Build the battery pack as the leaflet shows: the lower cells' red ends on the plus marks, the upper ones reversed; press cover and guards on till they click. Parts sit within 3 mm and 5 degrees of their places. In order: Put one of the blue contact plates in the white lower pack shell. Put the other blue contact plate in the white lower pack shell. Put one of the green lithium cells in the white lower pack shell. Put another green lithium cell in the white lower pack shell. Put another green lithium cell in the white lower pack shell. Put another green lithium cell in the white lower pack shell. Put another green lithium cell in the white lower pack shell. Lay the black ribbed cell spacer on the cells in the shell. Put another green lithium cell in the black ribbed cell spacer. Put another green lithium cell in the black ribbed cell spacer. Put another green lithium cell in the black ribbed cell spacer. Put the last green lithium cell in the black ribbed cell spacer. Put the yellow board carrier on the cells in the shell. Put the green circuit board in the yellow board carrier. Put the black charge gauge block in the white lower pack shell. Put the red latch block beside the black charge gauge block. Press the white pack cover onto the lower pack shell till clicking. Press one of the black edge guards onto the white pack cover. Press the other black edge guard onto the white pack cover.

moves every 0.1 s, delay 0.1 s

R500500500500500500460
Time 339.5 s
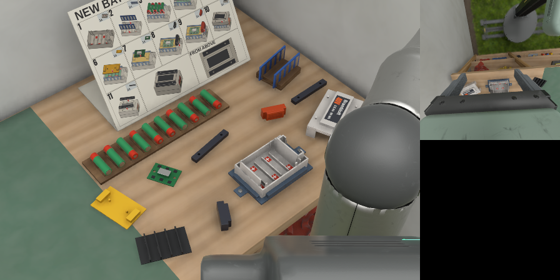C549 R584690416500600500423500436110e540609340

R495502504500502500460
R488506510500505500460
R479512518500509500460
R471516525500512500460
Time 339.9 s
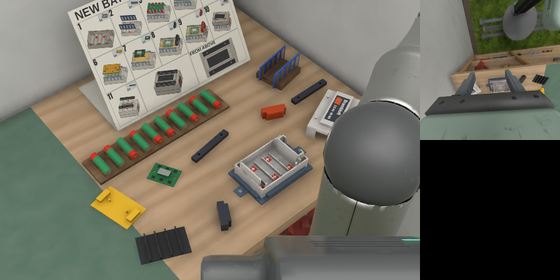C549 R579692421500600500418500442038e540609343

R466519529500514500486
R464520530500515500500
R464519531500516500500
R464519532501516500500
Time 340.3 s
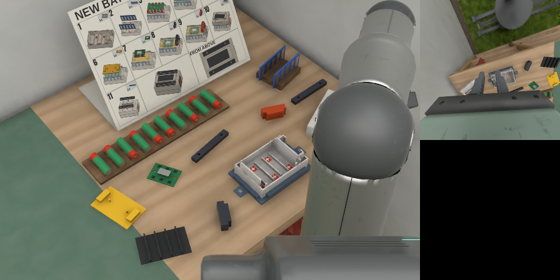C549 R563701434500600500407500463024e537612353

R464520531501516500500
R463520531500516500500
R463520531500515501500
R464520531501515500500
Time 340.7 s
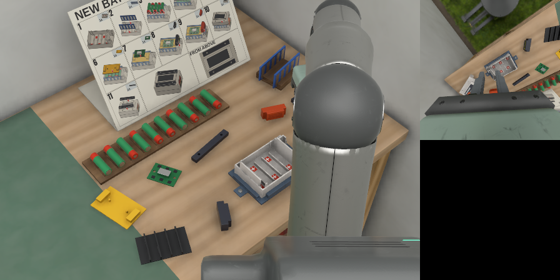C549 R546710448500600499401500486024e533617365

R464519531501516500500
R463520532500516500500
R464520531500516500500
R464520531501515500500
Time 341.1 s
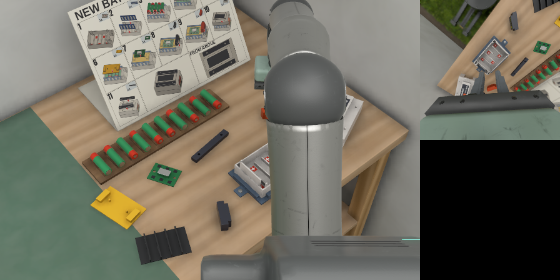C549 R530719461501600499401501511024e525625378

R463520531501515501500
R463520531500516501500
R464520531500516500500
R464520531501515500500
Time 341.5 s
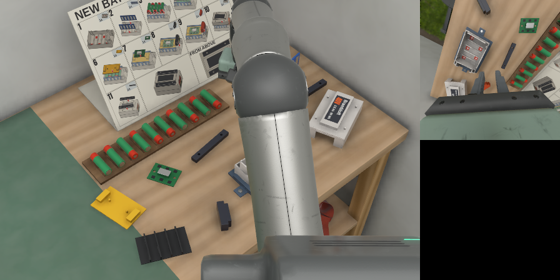C549 R514727475500600499406500534024e517637391

R464521531501515500500
R464522531501515500500
R467525529501514500500
R469528527501514500500
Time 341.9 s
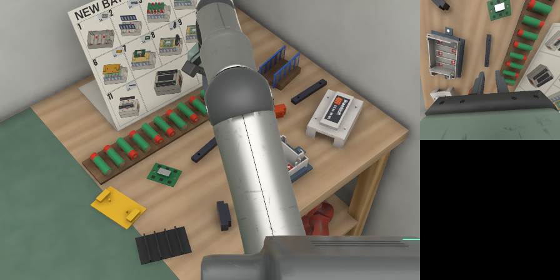C549 R498737488500600500416500555024e508655402

R477527520500510500500
R486525511500505501500
R495516505501503501500
hold
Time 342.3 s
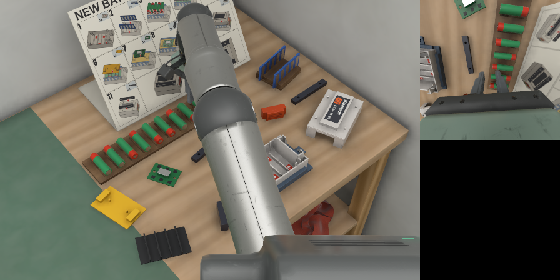C549 R491748494500600500423500564024e505668407

hold
R500500500
hold
B500499500
B500493500
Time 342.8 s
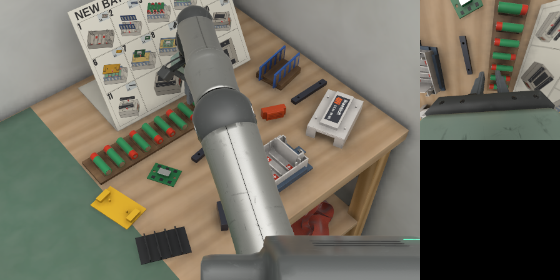C549 R491748494500600500423500564024e505668407

B500482500
B500470500
B500459499
B500450499
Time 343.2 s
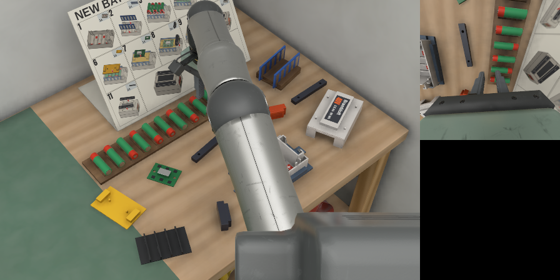C549 R500748502500600500423500564024e515668415

B500444499
B500439500
B500436500
B500436499
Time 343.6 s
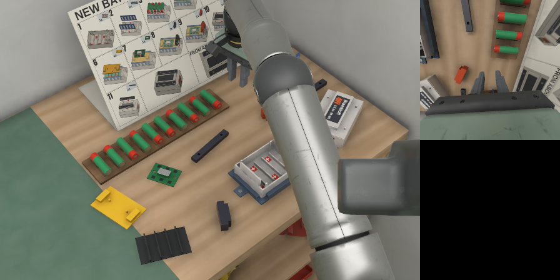C549 R521748519500600500423500564024e535668432

B501439499
B501443499
B500450500
B500458500
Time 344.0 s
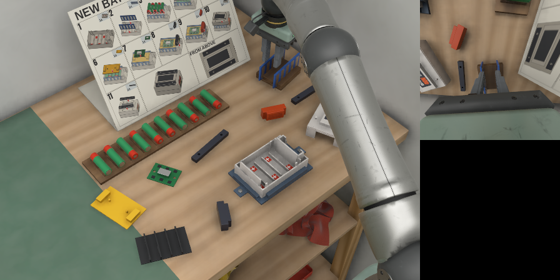C549 R542748536500600500423500564024e555668449

B500468500
B500479499
B500490500
hold
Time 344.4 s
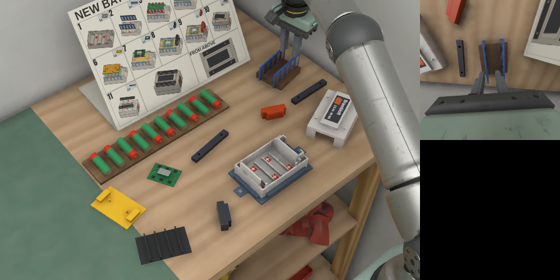C549 R550748542500600500423500564024e563668455

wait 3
R500500500
hold
hold
R499503494
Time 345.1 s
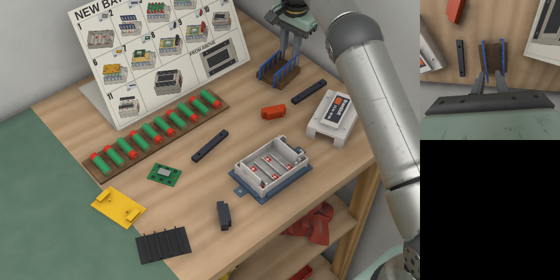C549 R549748542500600500423500564024e563668455

R498507489500499500500
R497510488
R498514490
R499515494
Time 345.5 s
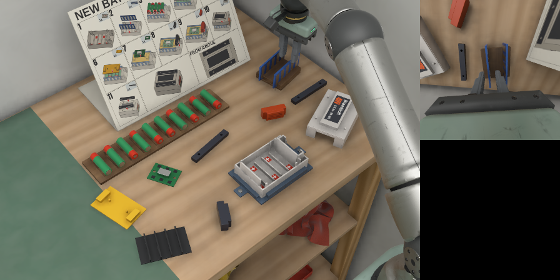C549 R548752538500600500422500563024e561664453

R500513498
R500508500
hold
hold
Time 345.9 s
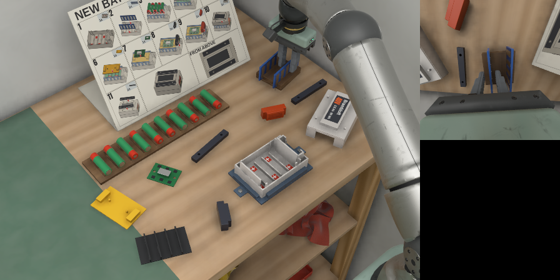C549 R548756537500600500423500563024e561665453

R500500500500500500476
hold
hold
hold
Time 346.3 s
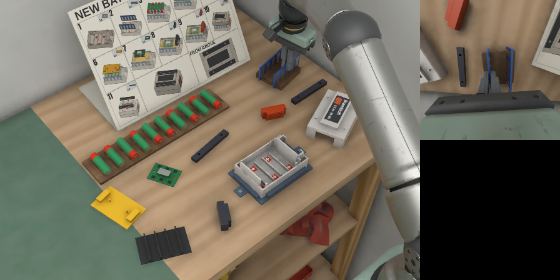C549 R548756537500600500423500563003e561665453

hold
hold
R500491500
R500480499
R497469490500501500500
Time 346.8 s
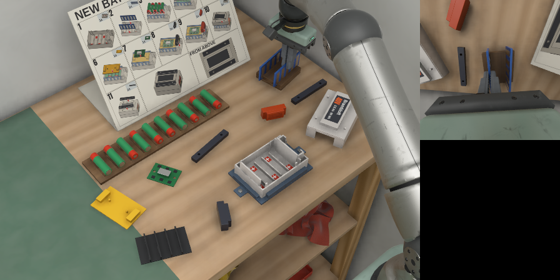C549 R548752537500600500422500563003e561663452

R493466479
R489471467499502500500
R487481459499503500500
R486489454499504501500
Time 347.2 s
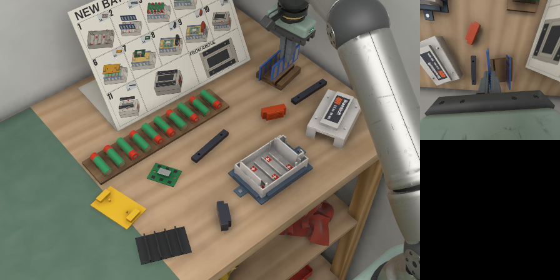C549 R544740523500600500425500566003e558646441

R485494452499504501500
R485498452499504500500
R485499452499504500500
R485499452498504501500
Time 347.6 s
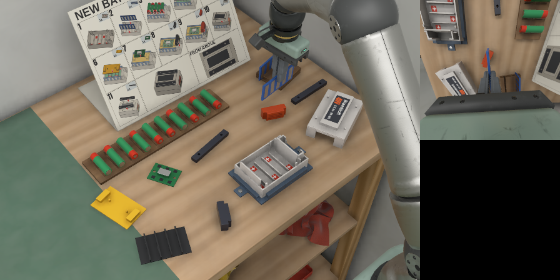C549 R537738502498600500429499570003e556633427

R485500452498504501500
R485501452499503500500
R485500452499503500500
R485501453499504500500
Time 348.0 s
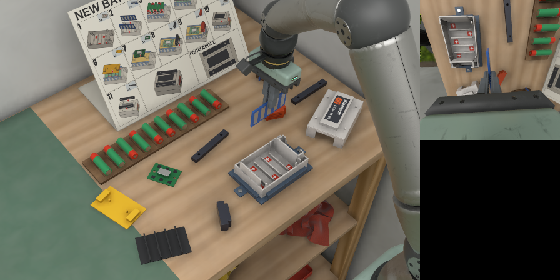C549 R531738480498600498433500574003e555625414

R486503457499504501500
R489505467
R493506478499501500500
R496504489499501500500
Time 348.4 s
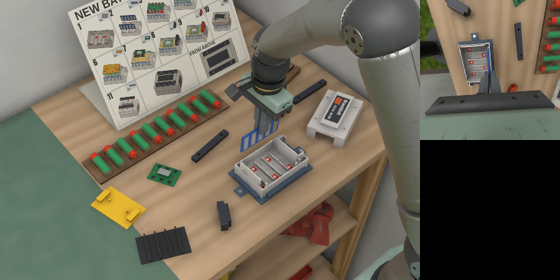C549 R526740466497600497436500576003e555621406

hold
hold
R500500500
hold
hold
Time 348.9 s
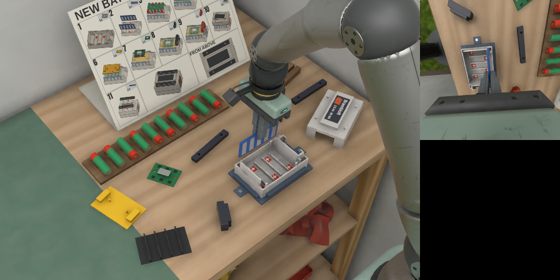C549 R526741465497600497436500577003e555621406

hold
R499500500
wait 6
R501501500
R501503501
R501504502
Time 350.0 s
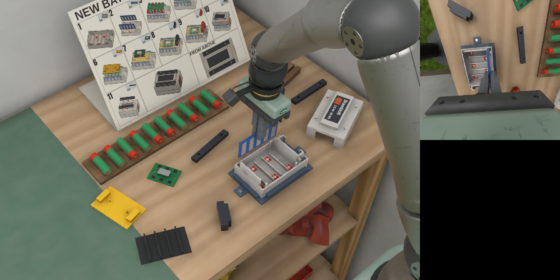C549 R526741465497600497436500577003e555621406

R500505502
R500505501
R500505500
R500506499
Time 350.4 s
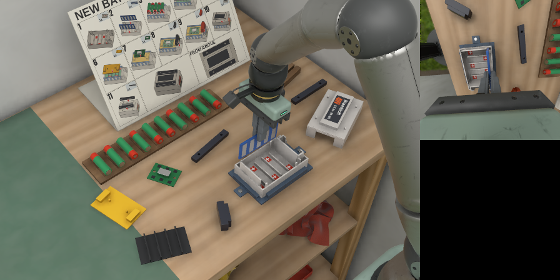C549 R526743465497600497436500577003e554622407

R500506499
R501505499
R501505500
R500506500
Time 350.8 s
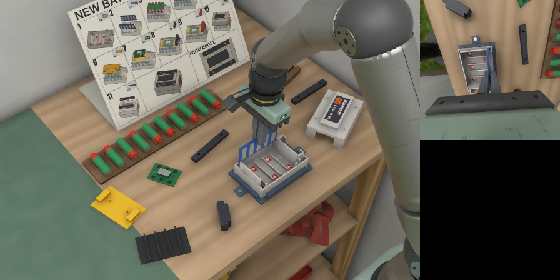C549 R526746465497600497436500577003e553623409

R500505500
R500504500
R501504501
R501504501
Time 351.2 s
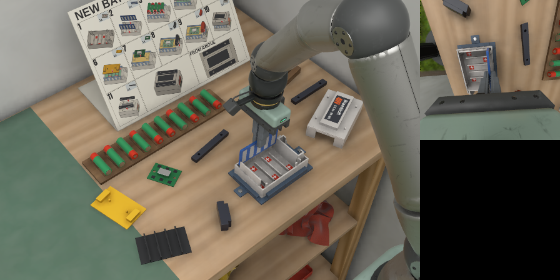C549 R526748465497600497436500577003e553624410

R500504501
R499504500501500499500
R499504500
R499503499501500499500
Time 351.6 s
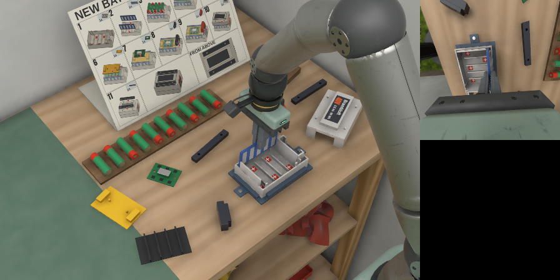C549 R526750465497600498436500577003e551625410

R500503500502500498500
R500503500
R499503500501500499500
R499504500
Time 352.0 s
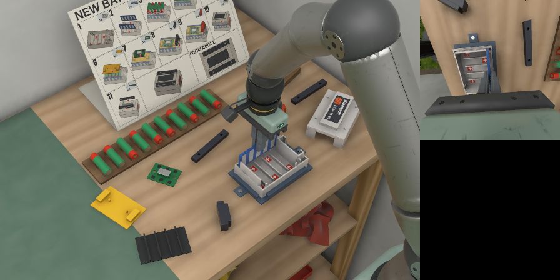C549 R526751465499600500436500577003e550625410

R499505499
R500505500
R501505500
R500506500
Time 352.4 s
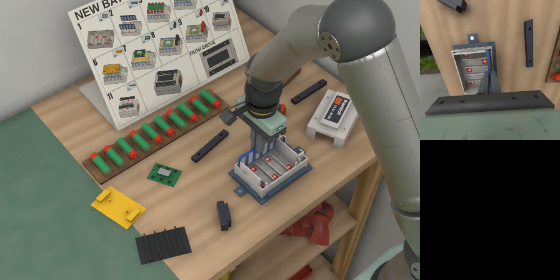C549 R526753465500600500436500577003e549626411

R500506500
R500504500
R500500499
hold
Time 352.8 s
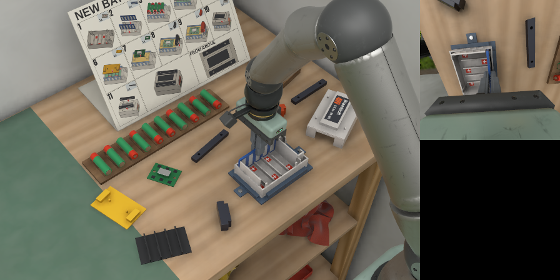C549 R526755465500600500436500577003e548627411

hold
hold
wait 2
R499500500500500500512
hold
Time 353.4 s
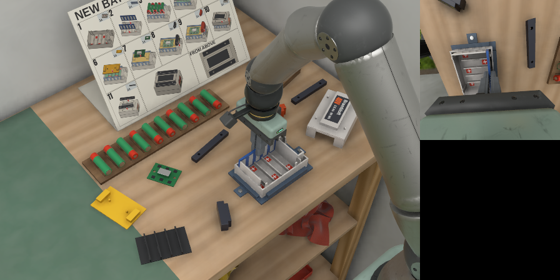C549 R526755465500600500436500577008e548627411

hold
hold
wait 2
R500491500
R501481504
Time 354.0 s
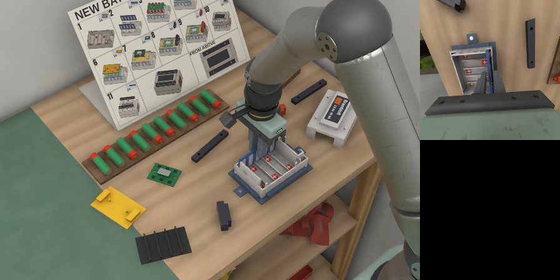C549 R526754465500600500436500577015e549626410

R504479518500499500500
R506482534500498500500
R508488545500497500500
R509493548500496500500
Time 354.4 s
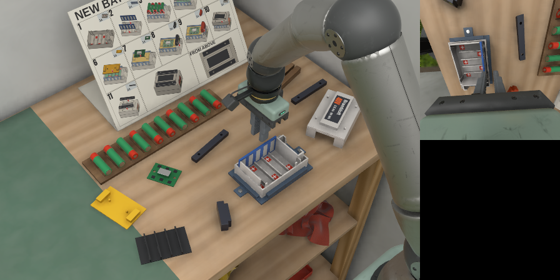C549 R527746475500600500434500575015e551627414

R509498550500496500500
R509500550500497500509
R509500549500497500500
R509500549500496500500
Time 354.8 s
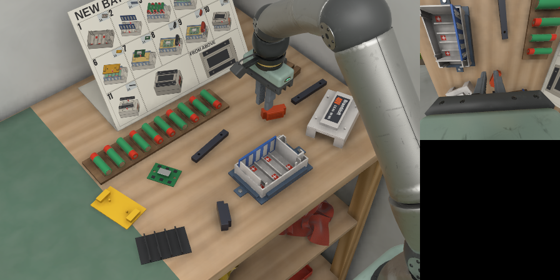C549 R531745497500600500430500572024e552636427

R508500550501496500500
R508501550501497500500
R509501549501497500500
R509501549500496500500
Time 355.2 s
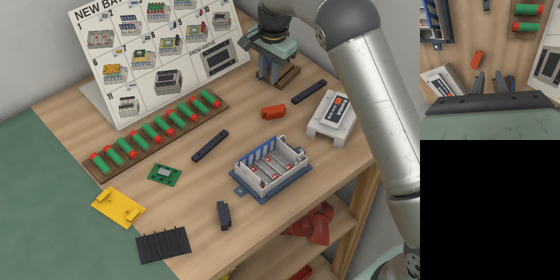C549 R535745519500600500427500568024e554650441

R508502548500496500500
R508503546501497500500
R506505535501498501500
R504506523
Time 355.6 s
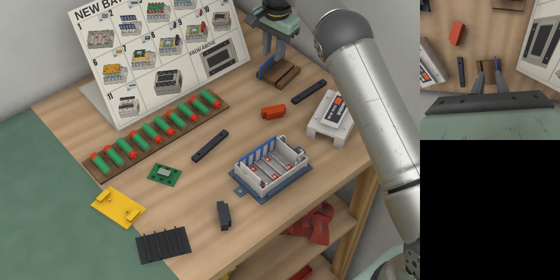C549 R539746539501600499423501564024e559670454

R501504512501499500500
hold
hold
hold
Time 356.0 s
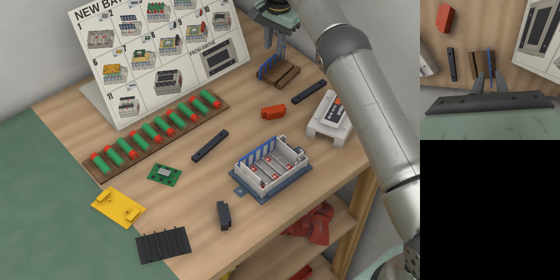C549 R539747544500600500422500563024e560675457

hold
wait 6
R501500500
hold
hold
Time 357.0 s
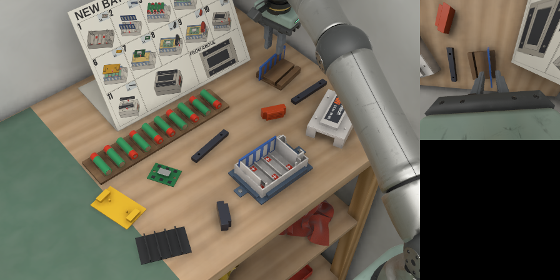C549 R539747544500600500422500563024e560675456

hold
R500509500
R501518501
R501521501
R501518500
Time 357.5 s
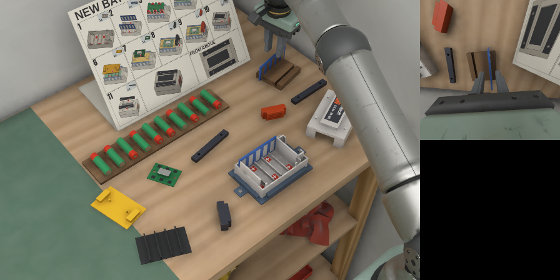C549 R540752544500600500422500563024e560678457

R500511499
hold
hold
R500500500500500500476
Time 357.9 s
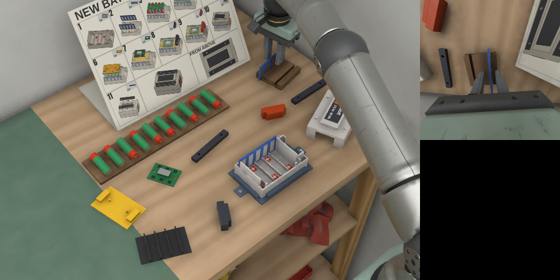C549 R540756544500600500422500563024e559679457

hold
hold
hold
hold
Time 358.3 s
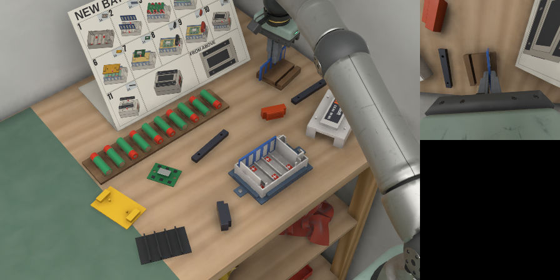C549 R540756544500600500422500563003e559679457

hold
R500489500
R500477498
R500468488500501500500
R499466475
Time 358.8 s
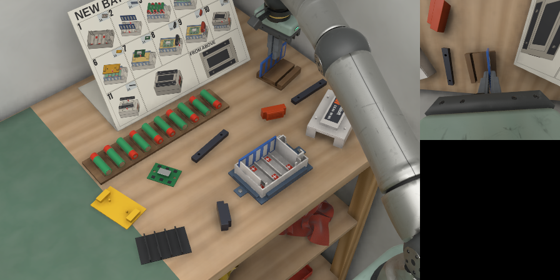C549 R540750543500600500423500563003e559671455

R499471461499502501500
R499481452499503501500
R499490448499503500500
R498496447499503500500
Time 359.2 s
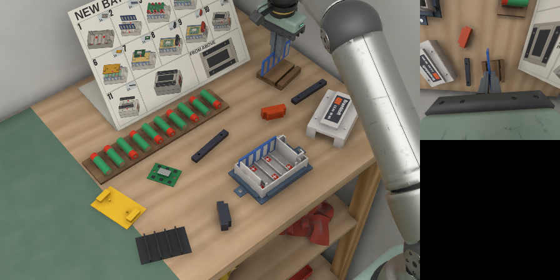C549 R539739525499600500425499566003e557646440

R498499447499504500500
R499499447499504500500
R499500446499503500500
R499500446499503501500
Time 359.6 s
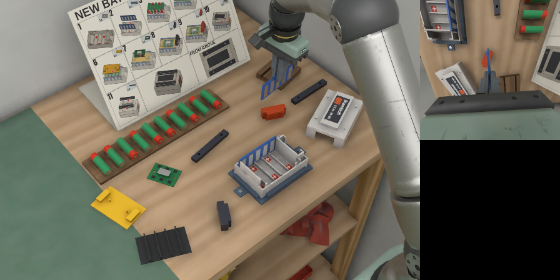C549 R539738501498600500428499570003e557631424

R498500446498503501500
R498500447498503500500
R498500447499503500500
R499500447499503500500
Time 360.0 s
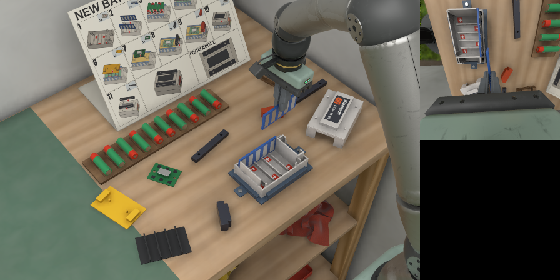C549 R538738478498600498432500573003e560621410

R499501448499503500500
R499503452499503500500
R499505462499503500500
R500506474
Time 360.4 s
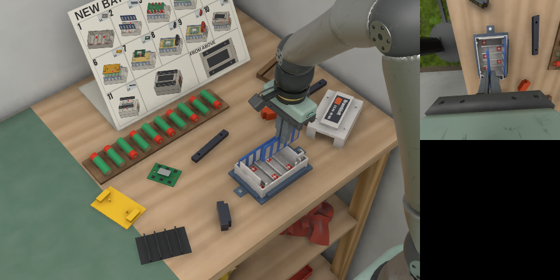C549 R538739456497600498435500576003e564615399

R500504487
hold
hold
hold
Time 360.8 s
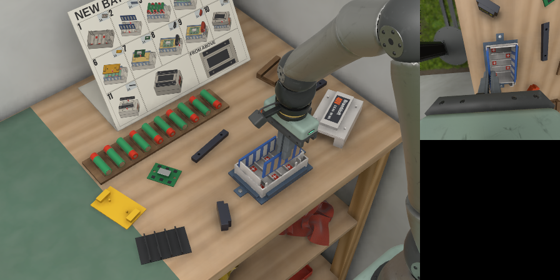C549 R538741451497600497436500577003e564614397

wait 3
R500502500
R500504500
R500505500
R500505500
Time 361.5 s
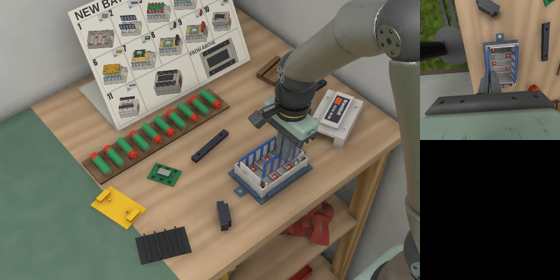C549 R538742451497600497436500577003e564615398

R500506500
R500506501
R499505501500500501500
R499505501
